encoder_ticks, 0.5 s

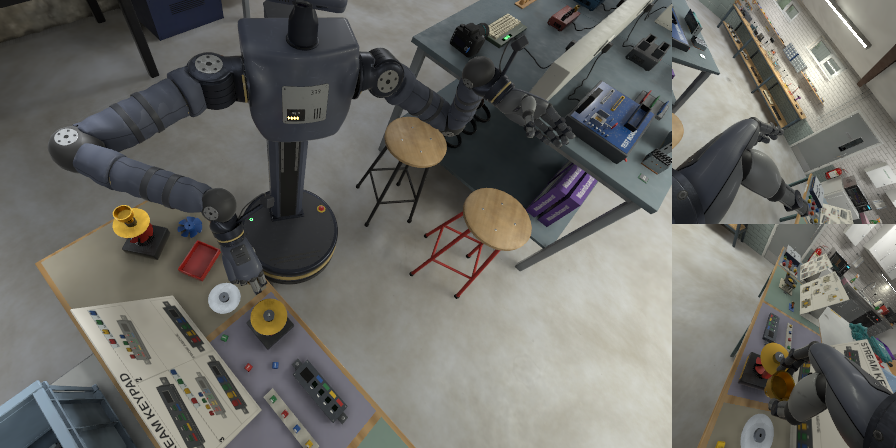R joints 87 62 -91 123 58 -63 52, 507 -206 1043, 0 0 -100, 96 27 0, 38, tips 15 19 124, 24 72 126, 6 73 125, -10 43 56, -22 41 51. L joints 15 57 40 140 30 -94 125, 428 485 1369, 100 -9 -3, -8 -99 14, 96, tips 15 12 123, 21 -106 124, 4 -106 125, -13 -107 122, -28 -104 102. Torso joints 763. Base. Camera 791 -183 1847, -42 24 -87, 25 96 14
3032,2757,1013,3442,2707,1336,2644,38,15,19,124,24,72,126,6,73,125,-10,43,56,-22,41,51,2213,2696,2507,3640,2387,975,3475,96,15,12,123,21,-106,124,4,-106,125,-13,-107,122,-28,-104,102,763,0,0,2048

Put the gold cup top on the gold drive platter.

3023,2707,1027,3278,2764,1387,2526,24,16,36,121,23,65,124,6,65,123,-10,43,56,-21,41,51,2213,2696,2508,3641,2387,975,3474,96,15,12,123,21,-106,124,4,-106,125,-13,-107,122,-28,-104,102,763,0,0,2048
